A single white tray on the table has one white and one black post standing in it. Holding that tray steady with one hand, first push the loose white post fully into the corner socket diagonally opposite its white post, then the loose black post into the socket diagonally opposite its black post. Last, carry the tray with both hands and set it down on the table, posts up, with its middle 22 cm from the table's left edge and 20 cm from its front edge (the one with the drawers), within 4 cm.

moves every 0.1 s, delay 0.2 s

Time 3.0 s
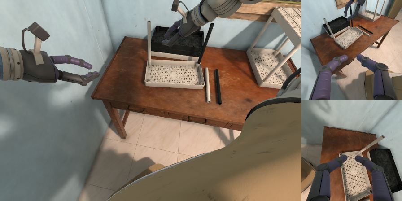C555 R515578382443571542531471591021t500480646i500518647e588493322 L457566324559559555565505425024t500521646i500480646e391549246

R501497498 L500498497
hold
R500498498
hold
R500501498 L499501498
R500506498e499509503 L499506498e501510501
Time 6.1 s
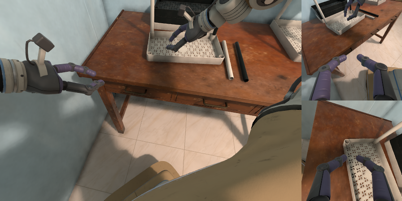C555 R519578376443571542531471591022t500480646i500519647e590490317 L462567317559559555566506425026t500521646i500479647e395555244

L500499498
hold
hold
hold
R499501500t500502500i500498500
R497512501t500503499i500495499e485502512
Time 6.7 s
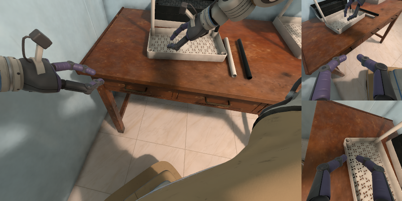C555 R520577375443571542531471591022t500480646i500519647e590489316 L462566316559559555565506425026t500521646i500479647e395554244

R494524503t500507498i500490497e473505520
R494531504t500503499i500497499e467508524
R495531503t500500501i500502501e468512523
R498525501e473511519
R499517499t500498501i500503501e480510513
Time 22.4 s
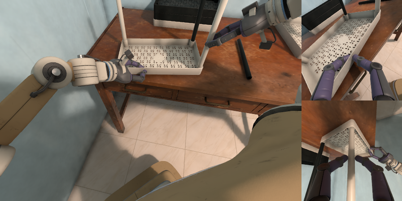C555 R548564355441571539443498418020t500481646i500518646e627516286 L491593353560551561554529421002t500509645i500491646e427558260

R500497499501500500500
R500489499501500501500
R500478498502500502500
R500465499503500504500
R500457499503500505500
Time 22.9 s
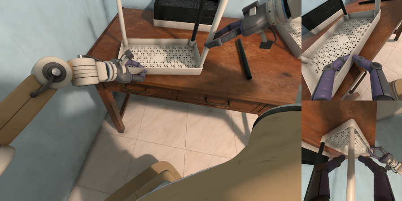C555 R548561355440570539443498418032t500475646i500524646e627515285 L491593353560551561554529421002t500509645i500491646e427558260

R500454499503500505500
R500454499504500505500
R500454499504500505500
R499453498503500505500
R496457494503499505500
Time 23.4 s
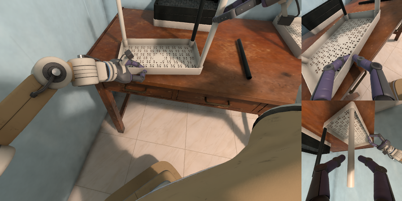C555 R548540355435562544443498418032t500475646i500524646e627512281 L491593353560551561554529421002t500509645i500491646e427558260

R493465489503499504500
R491482487502500503500
R492498488
R495503492
hold
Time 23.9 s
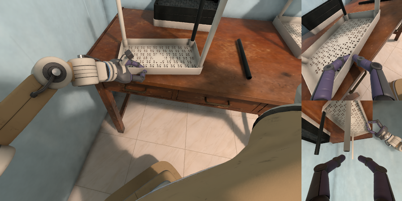C555 R546524352431556546443498418032t500475646i500524646e626511280 L491593353560551561554529421002t500509645i500491646e427558260

R499499498
hold
hold
R500501500
R500504501
R499506501
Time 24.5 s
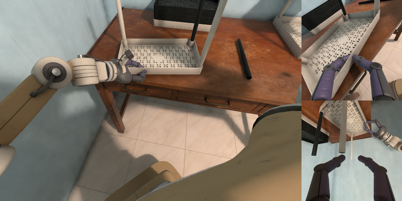C555 R545525351431556546444498417032t500475646i500524646e627511280 L491593353560551561554529421002t500509645i500491646e427558260

R499507500
R499510499
R499512499t500499501
R499511498
Rt500498502
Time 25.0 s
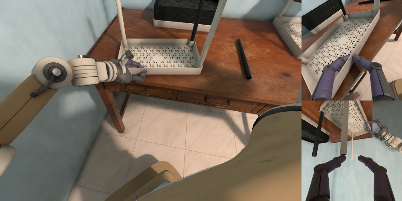C555 R545527352431554547444500417030t500477645i500524646e627514280 L491593354560551561554529421002t500509645i500491646e427558260

R499510499t500497502
hold
R501510499497499498500t500496502
R509508500503498493500
R519508501511495486500t500495502
R527515503517492477500
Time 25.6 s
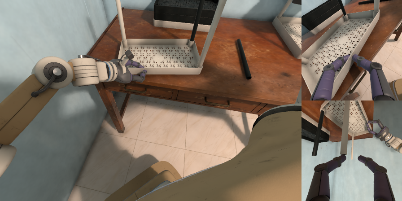C555 R546528352431554548444503417030t500477645i500524646e628513279 L491593354560551561554529421001t500509645i500491646e427558260

R533523506520489470500t500495502 Lt500494498i500513494
R532523507521487467500t500501500
R531523506521485465500
R529525507519484464500t500503499
R529526508517484463500
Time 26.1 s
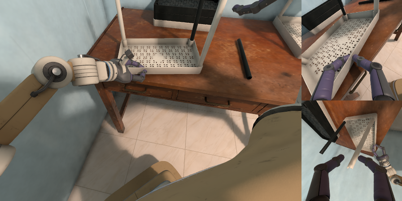C555 R560537355449564557473551418034t500473647i500524646e627509271 L491593353560551561554529421002t500509646i500491646e427558260

R528527509515483462500
R528527509512482463500
R528529510510481462500
R528529510507480462500
R529529510504480461500
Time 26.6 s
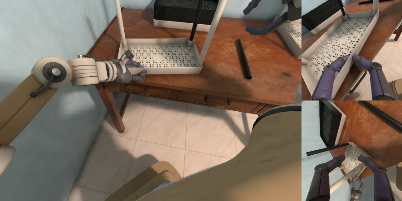C555 R576552361475573564538568437032t500475646i500524646e625505272 L491593353560551561554529421001t500509646i500491646e427558260

R530530511502480462500
R531531512500479462500
R532532512499479463500
R527526509498483470500
R519518506498488479500
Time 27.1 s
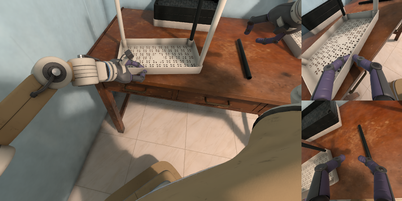C555 R592569367503577563591525466032t500475646i500524646e623503282 L491593353560551561554529421001t500509646i500491646e427558260

R510509503499494489500
R503503500500498496500
hold
hold
R501509505t500501499
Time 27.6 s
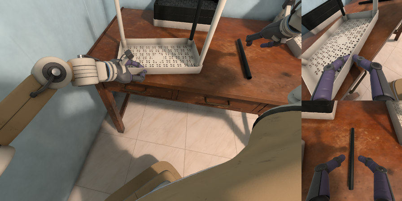C555 R600576370513577563598500480032t500475646i500524646e622504286 L491593353560551561554529421001t500509646i500491646e427558260

R503520511501500500500t500505499i500495499
R504526515t500502500i500498501
R503525514t500504499i500495499
R502526511t500499501i500501501
R502526507t500499500i500501500
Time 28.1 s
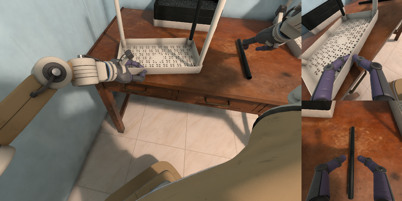C555 R601585375513577563598500480026t500478646i500521646e623510292 L491593353560551561554529421001t500509646i500491646e427558260

R502521503
R501514500
hold
R499501499
hold
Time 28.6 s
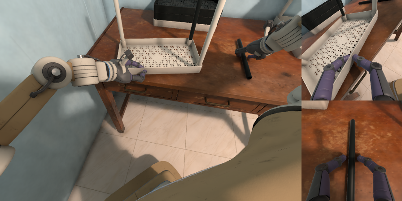C555 R602596378513576563598500480028t500478646i500522646e623514296 L491593353560551561554529421001t500509646i500491646e427558259

Rt500504500i500495500
hold
Rt500504500
Rt500505500i500495500
Ri500495500
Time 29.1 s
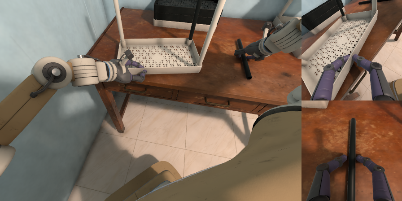C555 R602596378513576563598500480021t500481646i500518646e623514296 L491593353560551561554529421001t500509646i500491646e427558260

Rt500505500i500495500
Rt500502500i500499500
Rt500509497i500487495
Rt500518492i500475487
Rt500524487i500466479
Ri500467481
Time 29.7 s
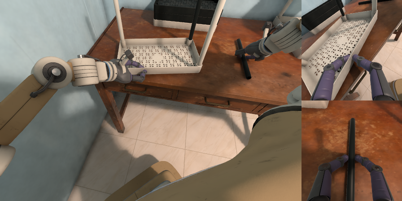C555 R602596378513576563598500480013t500484646i500514646e623514296 L491593353560551561554529421001t500509646i500491646e427558260

Rt500524488i500467481
Rt500518492i500474487
Rt500512496i500483493
Rt500510496i500484494
R499497498500501501500t500513495i500481492
R495487496501503503500t500516493i500477489
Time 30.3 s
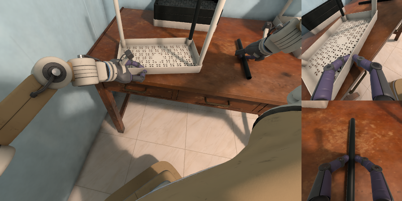C555 R602596378513576563598500480012t500485646i500514646e623514296 L491593353560551561554529421001t500509646i500491646e427558260

R489475493502505505500t500511496i500484493
R484461490502506507500
R480452488501506510500t500512495i500482492e499489490
R478446487501505511500t500515494i500478490
R477447488501504511500t500517492i500475488
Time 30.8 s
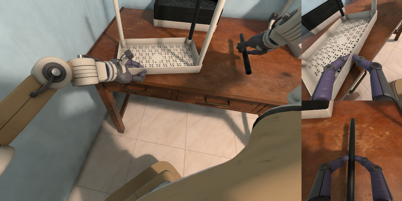C555 R595582375510576564595511472012t500485646i500514646e623510292 L491593353560551561554529421001t500509646i500491646e427558259

R476447489500502511500t500520490i500472485
R475448489499500511500t500522489i500469483
R474449489499499512500t500523488i500466480
R471449490499499513500
R470451491498498513500
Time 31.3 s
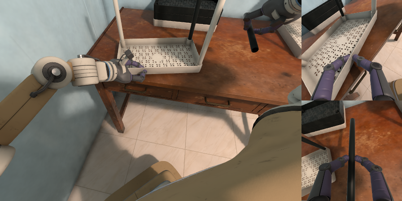C555 R583556369497577564591529469011t500486645i500513646e621501284 L491593353560551561554529421001t500509646i500491646e427558260

R467451492497497513500
R465453492496496514500
R463455493495496515500
R459457494493496516500
R456461494492496516500
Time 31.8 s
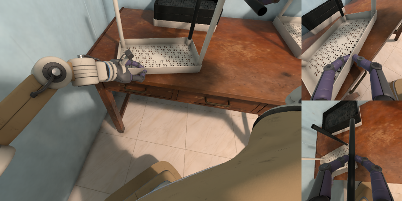C555 R566533365477577559583548470011t500486645i500513646e616492283 L491593353560551561554529421001t500509646i500491646e427558260

R452466495490495516500
R450471496488496516500
R448479498486497515500
R445484499483497515500
R444493500482498514500
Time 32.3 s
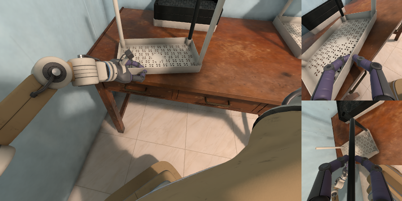C555 R541518363453578541570561463011t500486645i500513646e605484290 L491593353560551561554529421001t500509646i500491646e427558260

R444500500481500512500
R445508500480501510500
R445514500479503508500
R447520500479504507500
R448524499479505505500
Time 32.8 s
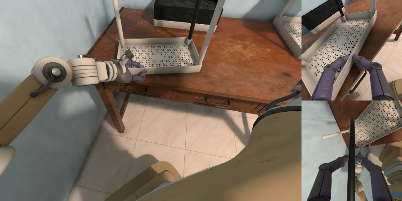C555 R512520362440578514559556441011t500486645i500513646e591482307 L491593353560551561554529421001t500509646i500491646e427558260

R450528498480507504500
R452530497480508502500
R455532496480509501500
R456534494480510499500
R457536491480512498500
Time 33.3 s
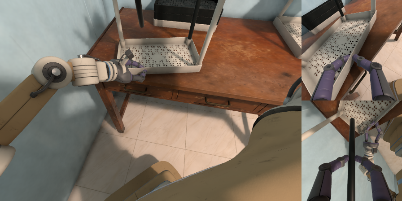C555 R487535361437578493548531418011t500486645i500513646e574488322 L492593353560551561554529421001t500509646i500491646e427558259

R459536489481514497500
R468529489485512497500
R478520491489509498500e481521514
R489510494494506499500e489517511
Rt500517492i500473486
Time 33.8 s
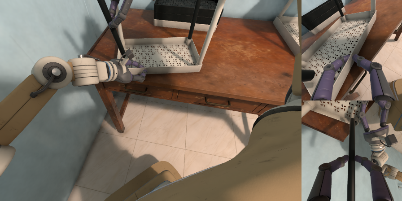C555 R469551356439577482531502405011t500486645i500513646e560497331 L492593353560551561554529421001t500509646i500491646e427558259

Rt500511496i500482492
Rt500510496i500483493
hold
R499500498500504500500
R499500497500509500500
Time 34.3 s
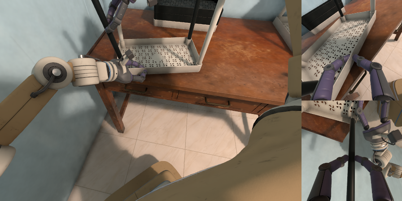C555 R468552356439577482529500404012t500485646i500514646e559499332 L492593353560551561554529421001t500509646i500492646e427558259

R499500496499511500500
R499500497499510500500
R499500497499507500500
hold
hold
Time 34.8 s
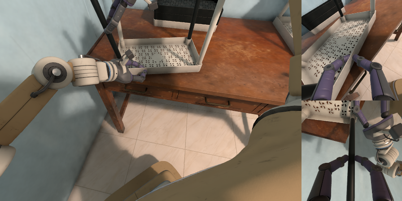C555 R467553355437577490513499401012t500485646i500514646e563500333 L492593353560551561554529421001t500509646i500492646e427558259

hold
hold
hold
R500499498
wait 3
R497502497501500500500
R494506496
R493507496501500499500
R495504497
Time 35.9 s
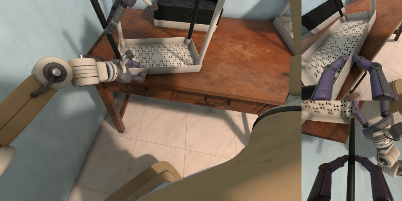C555 R467554355437577491513499401012t500485646i500514646e562501333 L492593353560551561554529421001t500509646i500492646e427558259

R497502498
R498503498
R499503499500500501500
R501502499500500503500
R505501499499500506500
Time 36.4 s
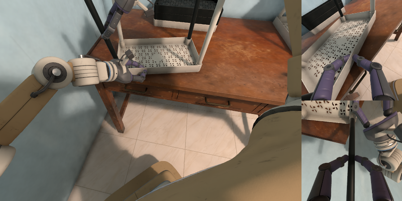C555 R465557354437577491513500401012t500485646i500514646e561502334 L492593353560551561554529421001t500509646i500492646e427558259

R510500500499500508500
R513501501499500509500
R513502500499500509500
R508502500499500506500
R503499499
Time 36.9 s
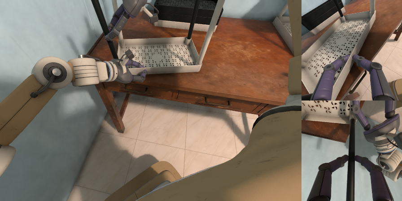C555 R468558355428569490513500401012t500485646i500514646e572508335 L492593353560551561554529421001t500509646i500492646e427558259

hold
hold
R502503499500500501500
R503507499500500502500
R503508499
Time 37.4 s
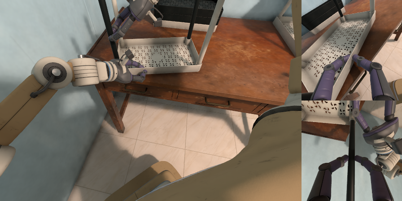C555 R470559355426566490513499401012t500485646i500514646e574510336 L492593353560551561554529421001t500509646i500492646e427558259

R501505499t500508497i500488495
R500504498t500503499i500496499
Rt500499500i500501500
Rt500497500i500503500
Rt500495500i500505500
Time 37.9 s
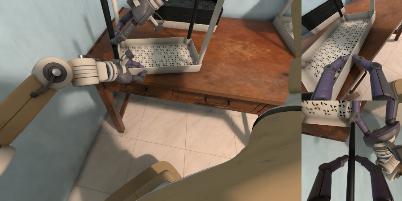C555 R470562355424565490513500401013t500485646i500515647e575512336 L492593353560551561554529421001t500509646i500492646e427558260

Rt500490500i500509500
Rt500493500
Rt500496500i500505500
hold
hold
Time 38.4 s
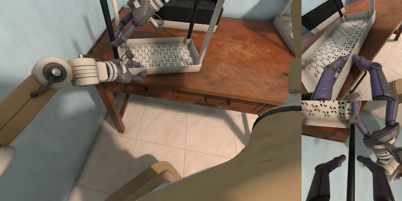C555 R471562355425565490513499401031t500475646i500523647e575512336 L492593353560551561554529421001t500509646i500492646e427558259

R500496499
R500486498500502501500
R500473498500504502500
R499458498500506503500e505491495
R499449498500507504500
R499445497500508504500
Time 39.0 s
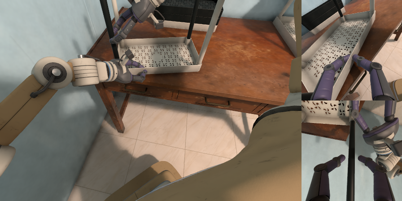C555 R471555355423564492509500400032t500475646i500524647e577509334 L492593353560551561554529421001t500509646i500492646e427558259

R499444496500508505500
R499445492500508505500 Lt500493497i500511495
R499452488500507504500
R498474484500504502500
R498495483
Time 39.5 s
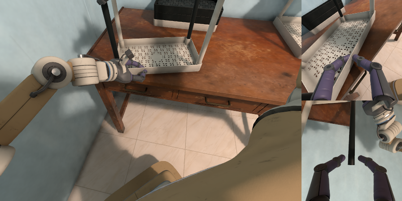C555 R470527354418557503495499400032t500475646i500524647e579499329 L492593353560551561554529421001t500509646i500492646e427558259

R499503488
hold
hold
hold
R499501498
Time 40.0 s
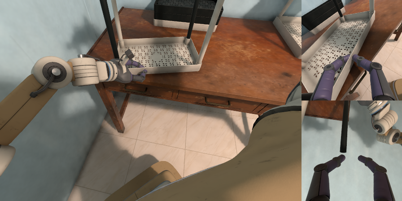C555 R470524349417556505493499400032t500475646i500524647e580498328 L492593353560551561554529421001t500509646i500491646e427558259

R499504498
R500506498
R500507499
R500509499
R499512499e498508506
hold
